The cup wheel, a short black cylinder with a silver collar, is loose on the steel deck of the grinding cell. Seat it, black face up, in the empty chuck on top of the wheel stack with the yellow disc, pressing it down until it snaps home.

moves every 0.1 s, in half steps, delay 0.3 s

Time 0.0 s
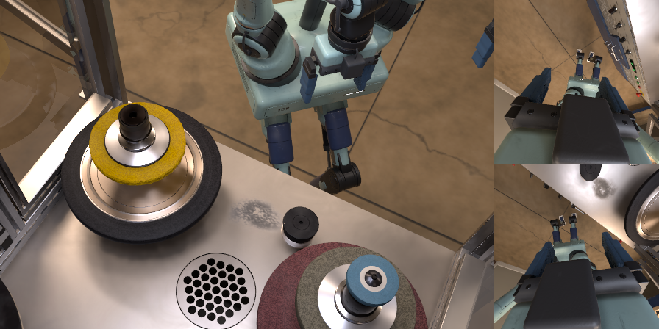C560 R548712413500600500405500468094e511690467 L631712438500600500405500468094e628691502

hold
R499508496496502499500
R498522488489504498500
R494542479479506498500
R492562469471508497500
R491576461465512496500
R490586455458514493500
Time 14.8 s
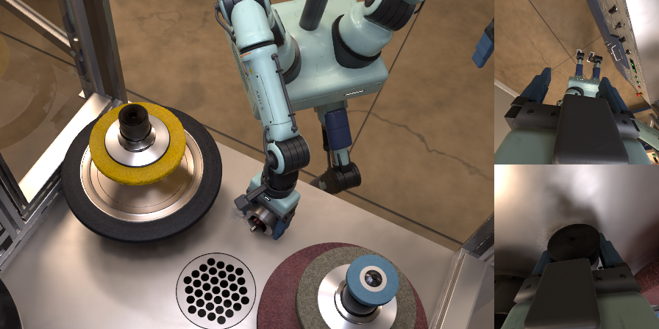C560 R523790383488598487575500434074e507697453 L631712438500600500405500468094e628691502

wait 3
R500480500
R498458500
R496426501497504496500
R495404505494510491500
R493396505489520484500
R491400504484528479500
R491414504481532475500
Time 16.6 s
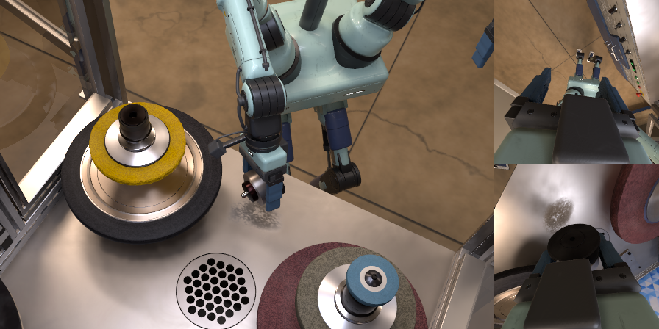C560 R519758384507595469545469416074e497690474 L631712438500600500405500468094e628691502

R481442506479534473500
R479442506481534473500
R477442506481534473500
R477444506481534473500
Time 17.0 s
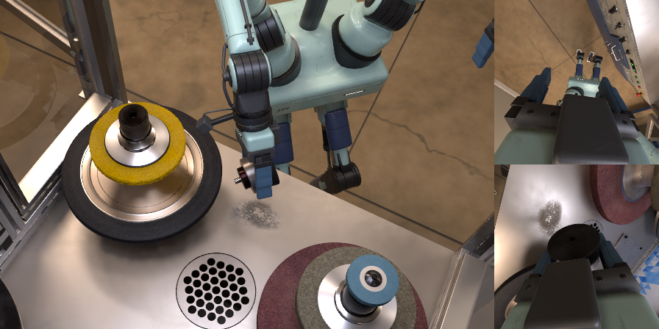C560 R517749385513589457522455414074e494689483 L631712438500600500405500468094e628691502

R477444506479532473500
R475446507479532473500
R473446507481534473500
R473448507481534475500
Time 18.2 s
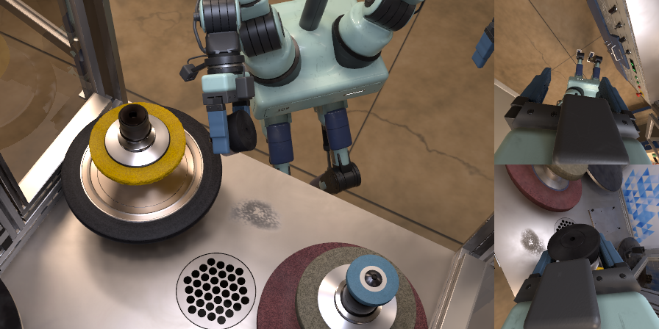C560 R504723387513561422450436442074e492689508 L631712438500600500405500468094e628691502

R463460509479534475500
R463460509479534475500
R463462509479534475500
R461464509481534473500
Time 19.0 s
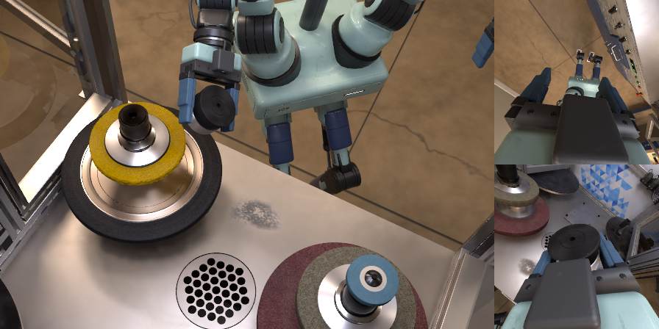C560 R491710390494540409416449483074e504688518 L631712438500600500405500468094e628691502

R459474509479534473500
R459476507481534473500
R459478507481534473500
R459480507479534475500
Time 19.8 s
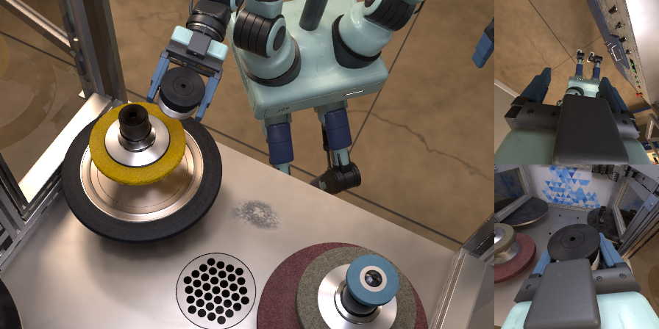C560 R478702392468526409406479527074e523685516 L631712438500600500405500468094e628691502

R444492506487522482500
R458496504492514487500
R476498504495508495500
hold
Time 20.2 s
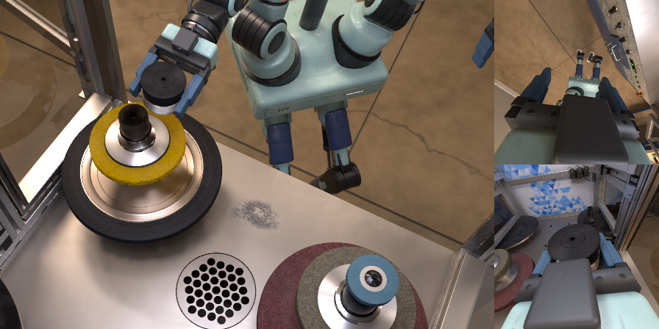C560 R470700393454522414411496546074e532685510 L631712438500600500405500468094e628691502

hold
hold
hold
R477504498502500500500
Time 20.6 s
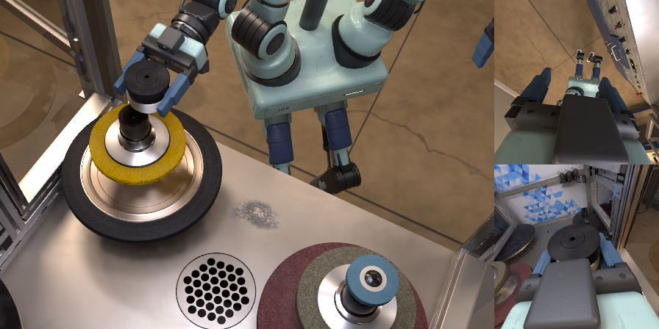C560 R464699393450521416414503551074e532685507 L631712438500600500405500468094e628691502

R459506495
R448510495
R457510496
R475508498
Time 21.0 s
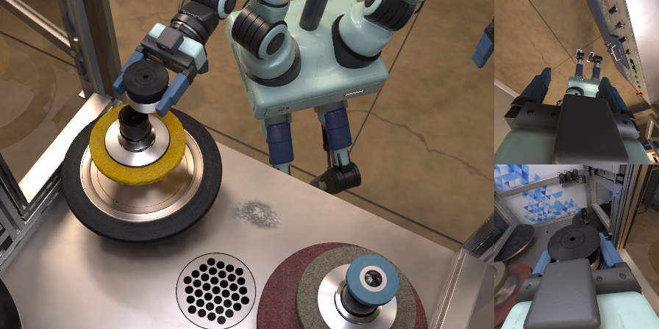C560 R463700393450521416414502552074e532685507 L631712438500600500405500468094e628691502

R490502500
hold
hold
hold
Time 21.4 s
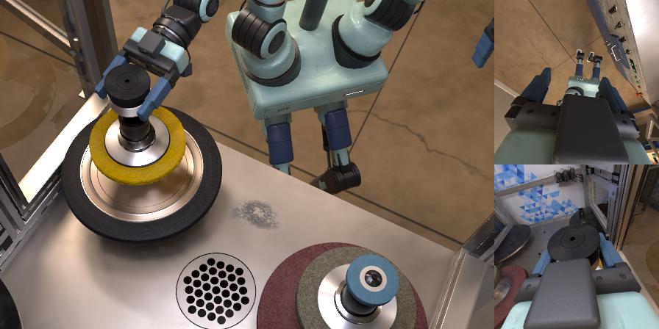C560 R456701392450522416414502551074e525684506 L631712438500600500405500468094e628691502

hold
R502502498
R503506495
R503510495
R502512500
R500512502
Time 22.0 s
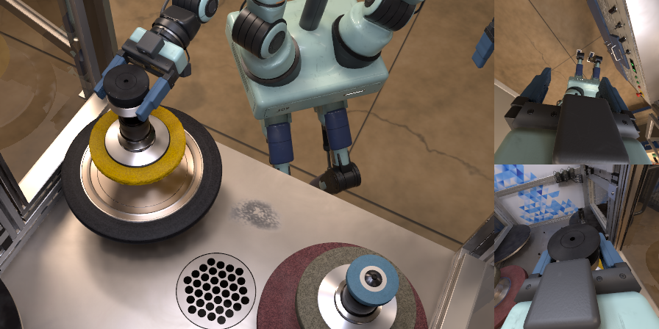C560 R456701392450522416414502552074e524684506 L631712438500600500405500468094e628691502

R500512502
R500512500
R500512500
R500512500
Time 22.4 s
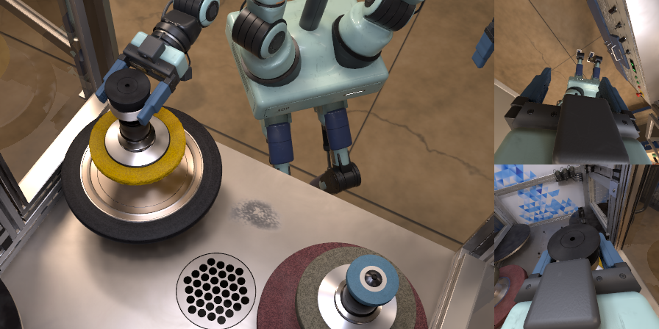C560 R456704392450522416414502552074e524684505 L631712438500600500405500468094e628691502

R500512500
R500512500
R502512500
R502512500
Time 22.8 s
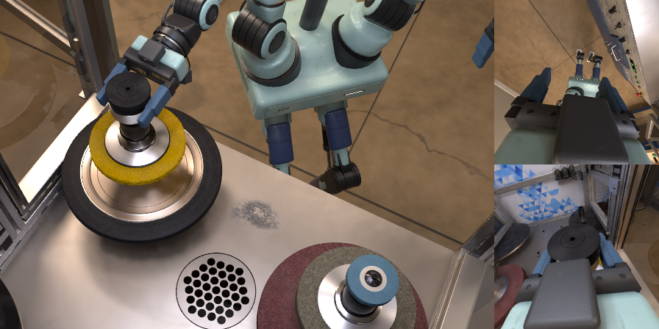C560 R456706392450522416414502552074e523684505 L631712438500600500405500468094e628691502

R500512500
R500516500
R500520500
R500524500
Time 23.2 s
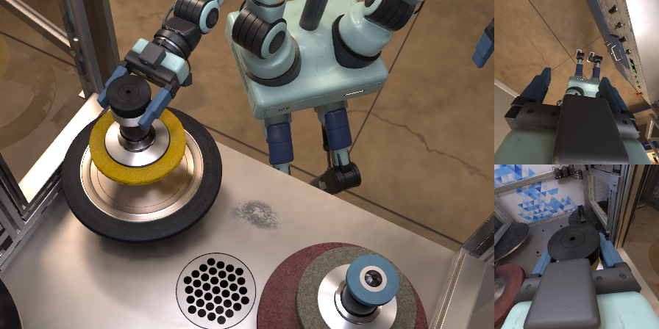C560 R456708392450521416414502552074e523684505 L631712438500600500405500468094e628691502

R500528500
R500530498
hold
hold
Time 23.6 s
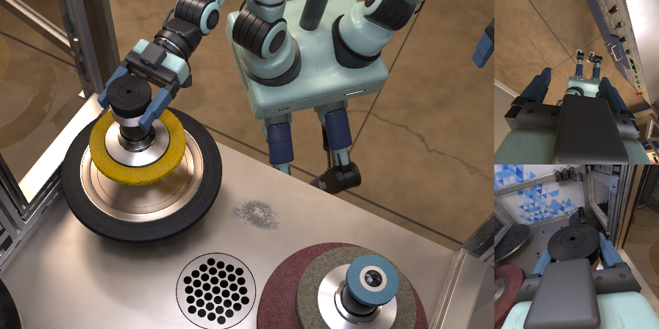C560 R456708392450520416414502552074e523684505 L631712438500600500405500468094e628691502

R500528498
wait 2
R500516500
R500506500
R500500500
R500496500
R500494500
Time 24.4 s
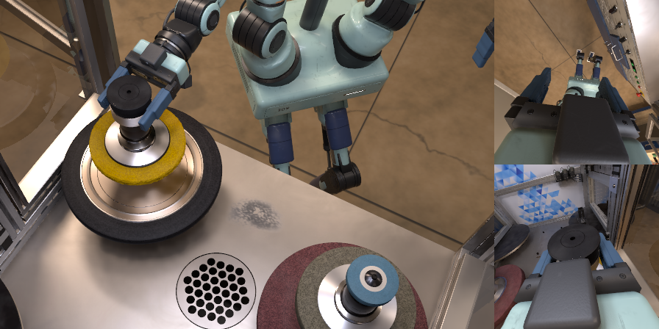C560 R456708392450519416414502552074e523684505 L631712438500600500405500468094e628691502

hold
hold
hold
R500498500500500498520
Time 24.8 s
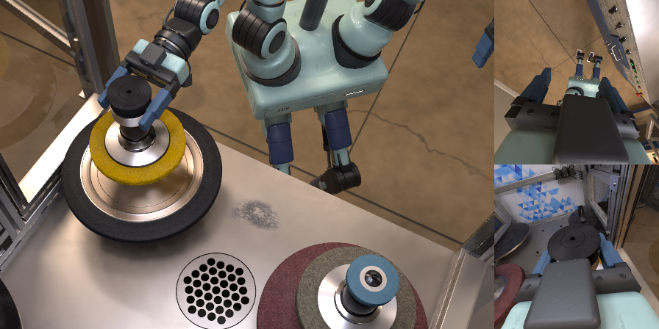C560 R456708392450521416414502552074e523684505 L631712438500600500405500468094e628691502

R502500502
R505502507
R511502516
R520494531
R531490547
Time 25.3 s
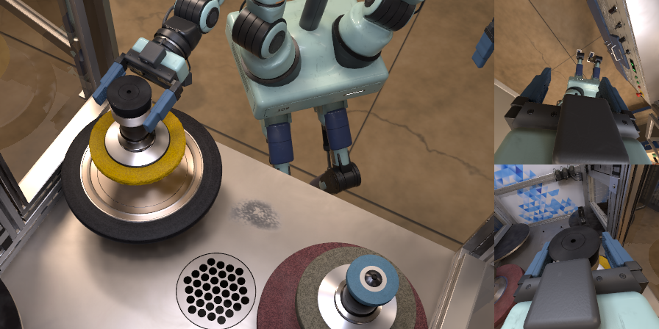C560 R456707392450521416414502552094e523684505 L631712438500600500405500468094e628691502

R540486566
R548482577
R552480584
R552478584
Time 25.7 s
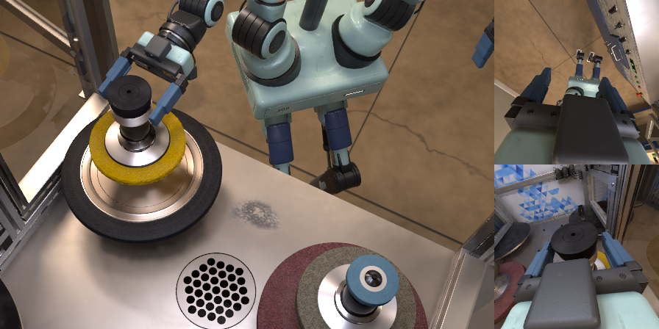C560 R459707396450521416414503552094e526684510 L631712438500600500405500468094e628691502

R546482575
R540484562
R525490538
R512496520
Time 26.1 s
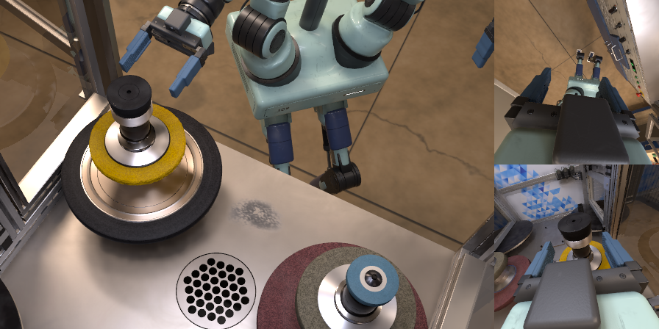C560 R467703410450521416414503552094e535689523 L631712438500600500405500468094e628691502

R503500506
hold
hold
hold
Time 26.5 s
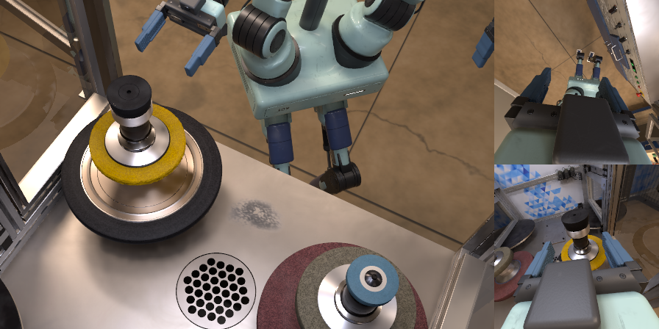C560 R472701418450522416414503551094e541694531 L631712438500600500405500468094e628691502

hold
hold
hold
hold
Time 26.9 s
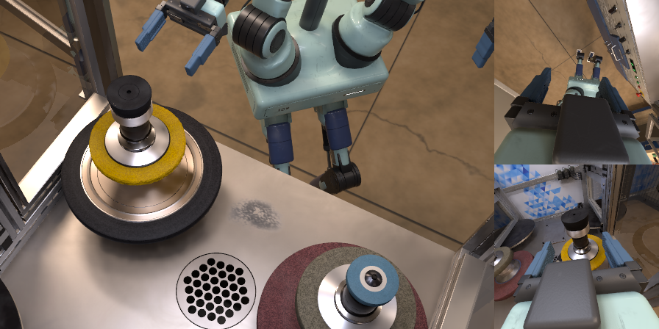C560 R472701418450522416414503552094e541694531 L631712438500600500405500468094e628691502

hold
hold
hold
hold
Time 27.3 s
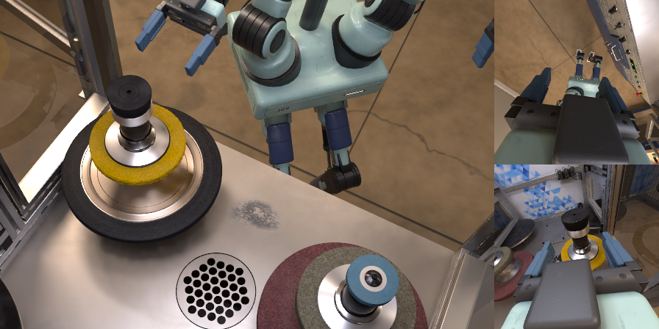C560 R472701418450522416414503552094e541694531 L631712438500600500405500468094e628691502

done
